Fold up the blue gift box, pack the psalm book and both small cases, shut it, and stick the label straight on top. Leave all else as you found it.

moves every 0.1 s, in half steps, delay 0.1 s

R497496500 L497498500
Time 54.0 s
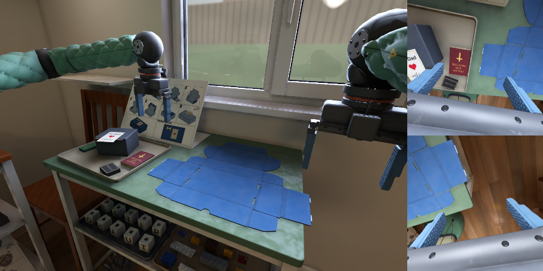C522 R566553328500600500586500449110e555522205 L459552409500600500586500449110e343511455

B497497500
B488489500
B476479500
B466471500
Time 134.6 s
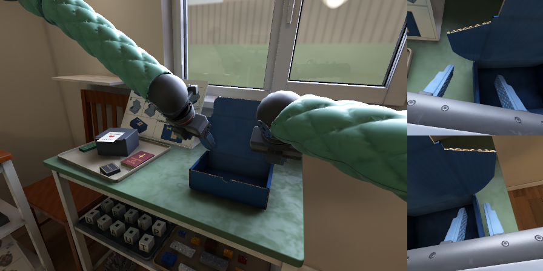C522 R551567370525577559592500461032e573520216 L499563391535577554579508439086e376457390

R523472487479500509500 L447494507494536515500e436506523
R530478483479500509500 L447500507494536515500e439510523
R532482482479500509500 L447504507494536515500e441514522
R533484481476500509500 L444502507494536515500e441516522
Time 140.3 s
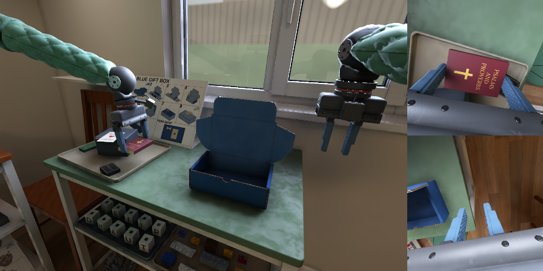C522 R579553355500600500592501462032e571507228 L444574405513599495462500407099e317478408

L552452479500462500500e562464491
L567472472500462500500e582470493
L575486468499462498500e593476492
L573496470499462498500e596480492
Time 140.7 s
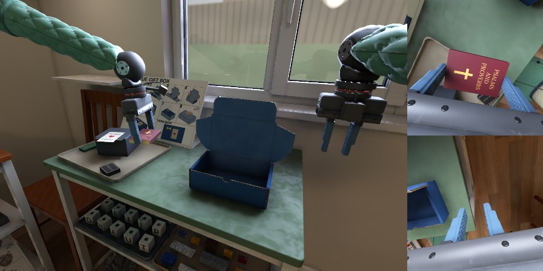C522 R579553355499600500592501462032e571507228 L456565400513599499489500401099e327468405

L574496471500462500500e599482490
L576496470502462499500e602484487
L576498470500462497500e599488482
L576498470499460498500e601488478
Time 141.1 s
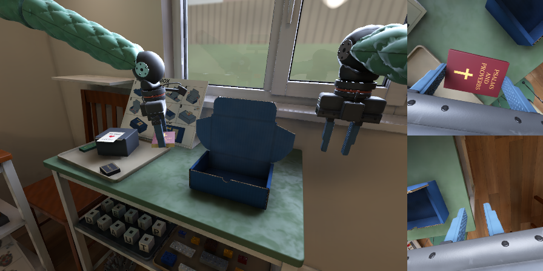C522 R579553355499600500592501462032e571507228 L472565394513599503517500402099e345462401

L576496473500462500500e602492477
L576496473502462499500e602494474
L576496473502462499500e600498471
L576496473500462500500e600502468
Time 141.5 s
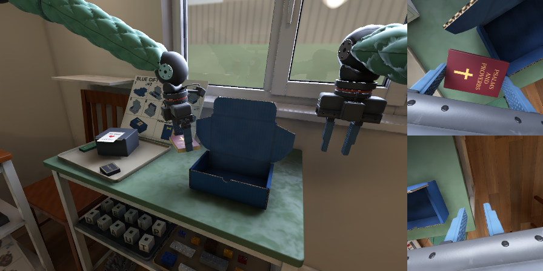C522 R579553355499600500592501462032e571507228 L488565388512599506545500410099e364457395

L576496473500462500500e599504467
L574496474500462497500e596506464
L576496473500462497500e595512462
L576496473502462499500e597518461
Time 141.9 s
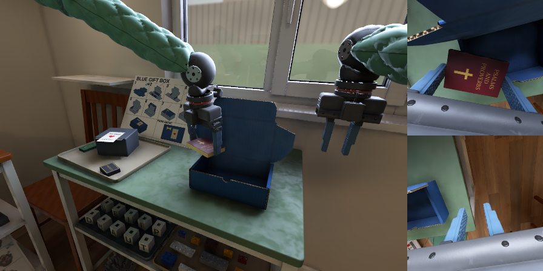C522 R579553355499600500592501462032e571507229 L505565383510599509568500427099e383455386

L574496474502462499500e596520459
L577496474500462500500e596524457
L572502475500464500500e591530457
L562520476502468499500e583548472
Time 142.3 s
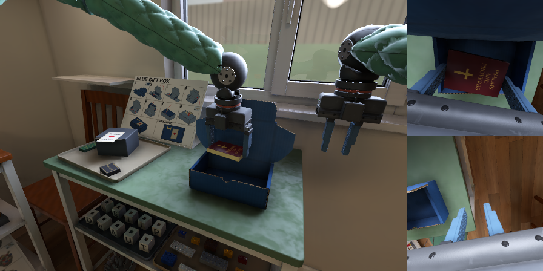C522 R579553355500600500592501462032e571507229 L522565377506599511586500448099e400456377

L545534482502476499500e561566500
L524526491499486498500e538560513
Le520536509
hold
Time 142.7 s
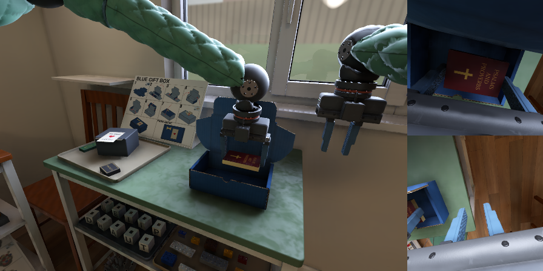C522 R579553355499600500592501462032e571506229 L530571374505599512592500462099e411463374

L497494497502500499500
hold
hold
L497528500
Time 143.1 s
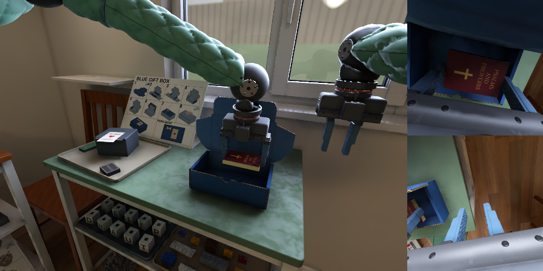C522 R579553355500600500592501462032e571507228 L530571374505599513593500462099e411463374

L497560500
L499578498
L500570500500498500500e526576526
L499552498e518570526
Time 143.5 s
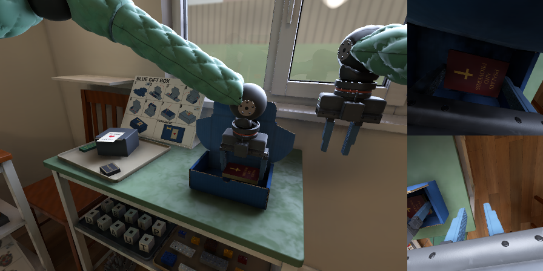C522 R579553355499600500592501462032e571507229 L531583374505599513593500462099e414469375

L497534500
L497516497
L496508498
hold
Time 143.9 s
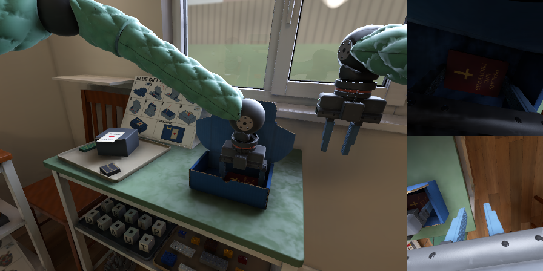C522 R579553355500600500592501462032e571506229 L531591374505599513593500463099e415477379

L498498501500500500510
L497496500500500500505
L497496500
hold
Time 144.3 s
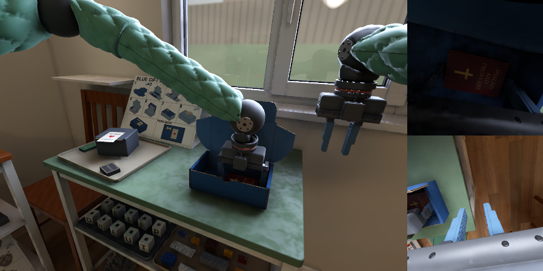C522 R579553355499600500592501462032e571506229 L530591374505599513593500463109e415477379

hold
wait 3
L499452498
L497406500e489472493
L494382499e484460490
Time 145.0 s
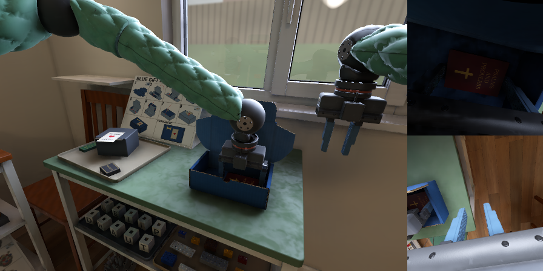C522 R579553355499600500592501462032e571506229 L531588374504599513593501463104e414476379

L486386501e479464493
L459412513e461470508
L426444526500502500460e440472525
L403472532500504500460e426478536
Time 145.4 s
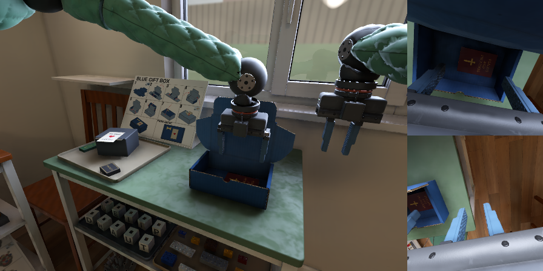C522 R579553355499600500592501462032e571507229 L527566375505599513593500463104e406464378

L394488534500504500460e422486540
L389498535e420492538
L392500535498502501500e421494535
L392500535e419496534
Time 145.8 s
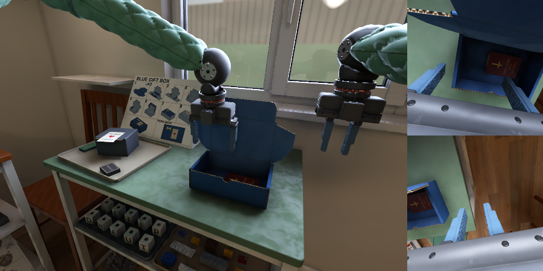C522 R579553355500600500592500462032e571507229 L506563382506599513592500460104e387457385

L394500534500502500500e420500531
L392500535500504500462e416502529
L392500535e416504526
L392500538501502502500e411514530
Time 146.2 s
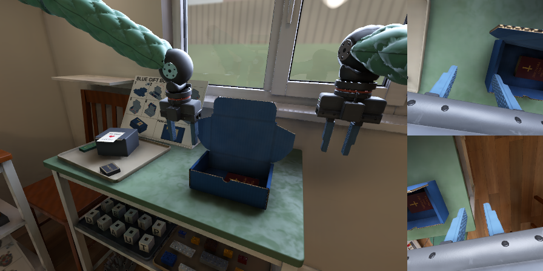C522 R579553355499600500592501462032e571507228 L484564390506599513591499458064e366453391

L392500538501502502500e400542544
L393502539498504501500
L394504544498504501500
L396502543e395554533
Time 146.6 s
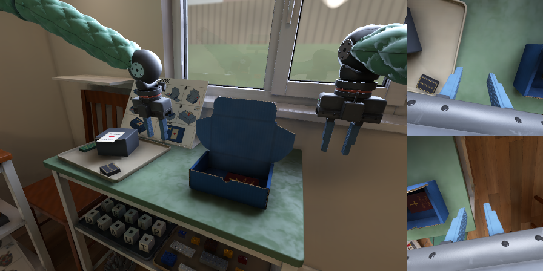C522 R579553355500600500592501462032e571507228 L462565398506599512590500456046e342458398

L394500541500502500500e394558528
L394502544500502500500e394552518
L396502543500504500500e394564515
L397504541e396566511
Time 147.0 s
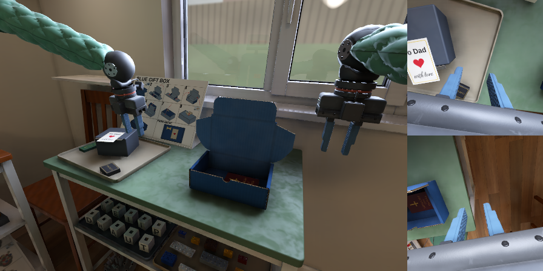C522 R579553355500600500592501462032e571507228 L440565408507599512589500455046e317466403

L394504544501502502500e399552499
L396502543501502502500e401556495
L397502541500504500500e401568492
L394502544e402560484
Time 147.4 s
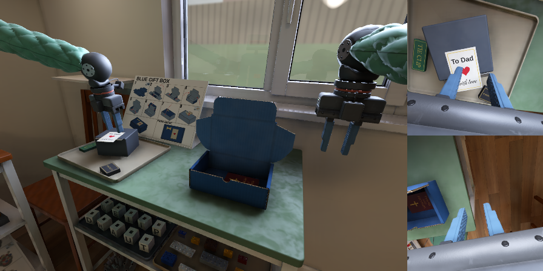C522 R579553355499600500592501462032e571507228 L419566417507599513588500453046e293478403

L394502544500502500500
L394502541501504502500
L400504539e423566477
L439502523e456552489
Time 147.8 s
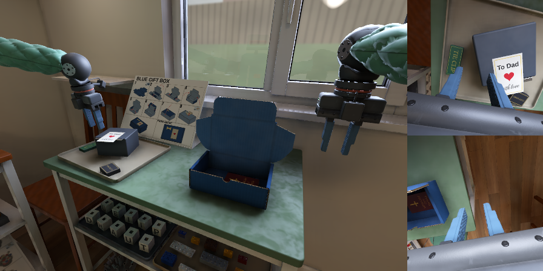C522 R579553355500600500592501462032e571507228 L397567427507599512587500450046e270490397

L476500509498500501500
hold
hold
hold
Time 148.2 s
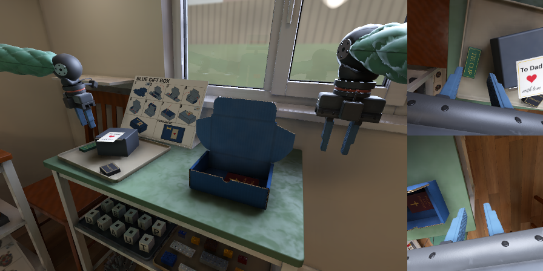C522 R579553355500600500592500462032e571507229 L389568430507599512586500450046e263497395

hold
L500496497
hold
hold
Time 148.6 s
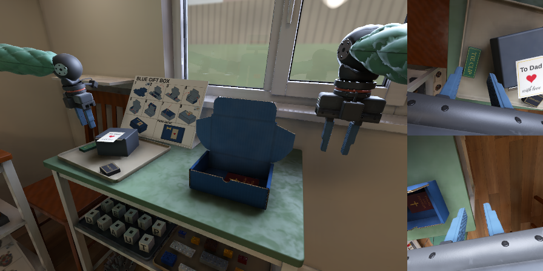C522 R579553355500600500592500462032e571507229 L389568430507599512587500450046e263497395

hold
L496534498
R499496498 L493568498
L493588498e514530517
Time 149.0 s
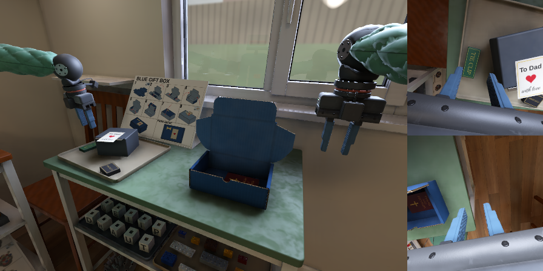C522 R579553355500600500592501462032e571507229 L390570430507599512587500450046e263498395

L493582498e515522516
L495564497e517518515
L497538497e514512512
L500524497
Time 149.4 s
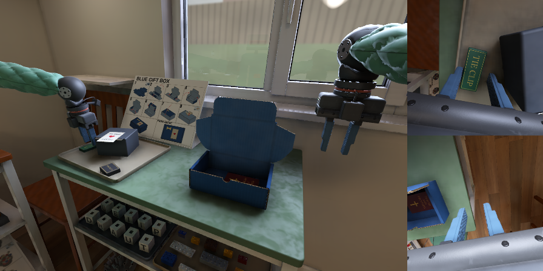C522 R579553355500600500592500462032e571507229 L388587430506599512587500450046e264503397

L502514499
L502506499
hold
hold
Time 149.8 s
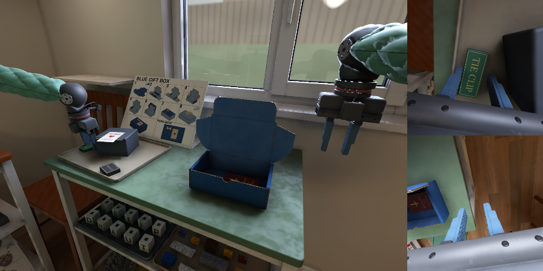C522 R579553355500600500592500462032e571507228 L389591430506599512587500450046e265504398

L499496498502500499476
hold
L499498498500500500500
L499498498
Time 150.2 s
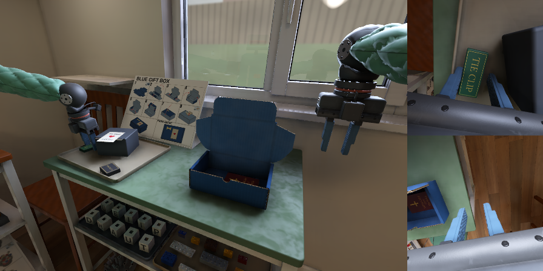C522 R579553355500600500592500462032e571507228 L389591430507599512587500450046e265504398

hold
hold
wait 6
L499488498
L499470498
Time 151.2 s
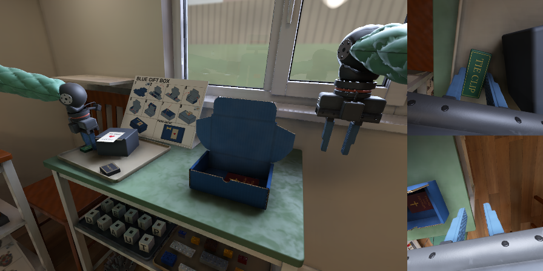C522 R579553355500600500592500462032e571507229 L389591430507599512587500450034e265504398

L499434498e503480497
L499402498e502468493
L503386497e505464493
L511392494500498500500e514464499
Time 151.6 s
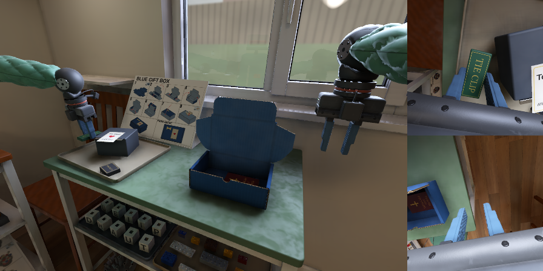C522 R579553355500600500592500462032e571507228 L389576430507599512586500450034e263500396

L540414483500496500500e542458515
L569436471e571452528
L590468462498498501500e591456537
L599486457500496500500e601464540
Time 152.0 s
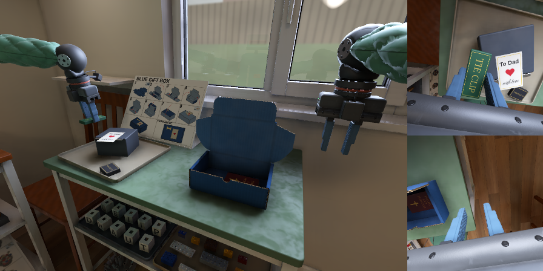C522 R579553355500600500592500462032e571507228 L399560425506599512587500451034e270491397

L603496456e611466539
L600498456e610470535
L602498454499498498500e616474533
L600498456499496498500e617478527
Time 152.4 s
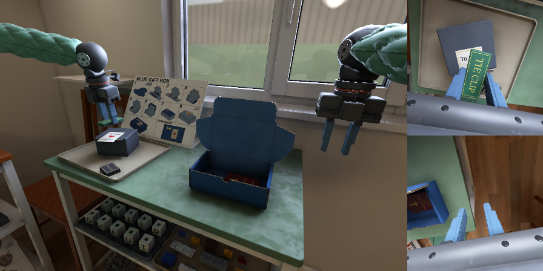C522 R579553355500600500592501462032e571507229 L421559416506599512588501453034e290483403

L600498456e616480523
L601498457502496499500e620484519
L599496457e619488515
L600496456e618492510
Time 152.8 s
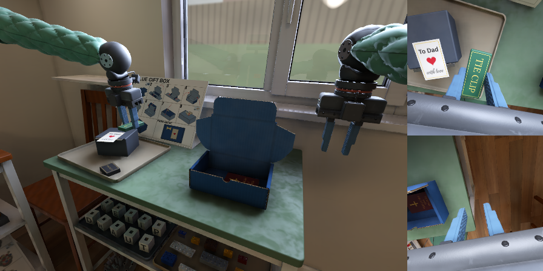C522 R579553355499600500592501462032e571507228 L443560407505599513590501456034e313477407

L600496456499498498500e620494506
L600498458499496498500e619498502
L600498458e618500497
L600498458502496499500e620504493
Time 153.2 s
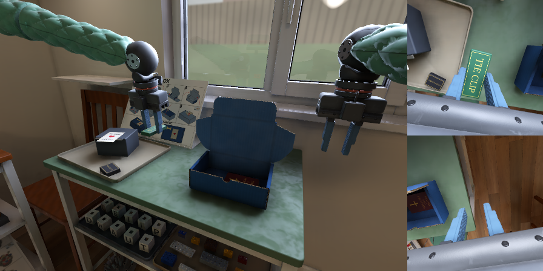C522 R579553355499600500592501462032e571507228 L464560398505599512591501458034e336474408

L602496461e619506489
L602496464502498499500e617510486
L603496466499498498500e616514481
L602498467499496498500e615518477
